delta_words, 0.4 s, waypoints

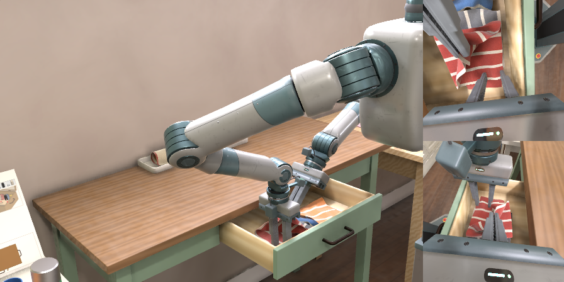R 217 790 1444, -52 74 -42, -63 0 77, 2. L 182 855 1360, 5 100 4, 63 0 -77, 39. Base. Camera 1622, -1 34 94, 100 4 0

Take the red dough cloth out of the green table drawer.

R right 0 close 1 L down 3
